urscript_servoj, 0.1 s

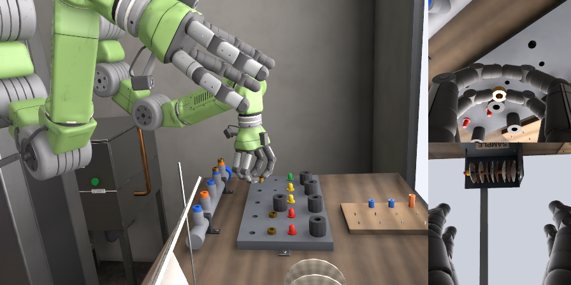R joints 30 -5 54 100 66 -121 -64, 568 -362 367, 82 0 -57, 0 100 0, 126, tips 18 -74 147, 18 74 147, -18 74 147, -18 -74 147. L joints -16 1 40 68 126 139 18, 507 76 59, 1 0 -100, 57 83 0, 0, tips 18 8 130, 18 -4 130, -18 -15 130, -18 15 130. Torso joints 732. Base. Camera 613 -795 409, -22 94 -26, 97 20 -10
servoj([0.5298, -0.0789, 0.9454, 1.7459, 1.1528, -2.1097, -1.1100]) # right
rq_move(0) # right
set_thumb([0.018, -0.074, 0.147]) # right
set_index([0.018, 0.074, 0.147]) # right
set_middle([-0.018, 0.074, 0.147]) # right
set_ring([-0.018, -0.074, 0.147]) # right
servoj([-0.2779, 0.0121, 0.7026, 1.1919, 2.2063, 2.4346, 0.3129]) # left
rq_move(255) # left
set_thumb([0.018, 0.008, 0.130]) # left
set_index([0.018, -0.004, 0.130]) # left
set_middle([-0.018, -0.015, 0.130]) # left
set_ring([-0.018, 0.015, 0.130]) # left
set_torso([0.732])
set_base([0.000, 0.000, 0.0000])

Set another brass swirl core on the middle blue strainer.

servoj([-0.3180, -0.2060, 0.8610, 1.3156, 2.0893, 2.5858, 0.2345]) # left
set_thumb([0.018, 0.007, 0.129]) # left
set_index([0.018, -0.002, 0.129]) # left
set_middle([-0.018, -0.013, 0.129]) # left
set_ring([-0.018, 0.013, 0.129]) # left
